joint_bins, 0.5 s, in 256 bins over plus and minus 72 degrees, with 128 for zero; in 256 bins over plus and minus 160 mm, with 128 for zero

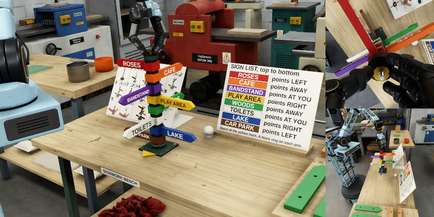R joints -73 40 -80 114 45 63 -13, 606 141 419, 4 -1 -100, 98 -21 4, 27, tips 0 -23 176, 30 19 178, 0 27 179, -30 17 178. Torso joints 585. Base. Camera -79 -1100 711, 47 81 -36, 85 -53 -7

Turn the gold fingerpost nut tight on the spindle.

126 140 119 127 137 138 175 14 128 144 120 128 118 125 128 112 124 128 119 125 128 128 128 128
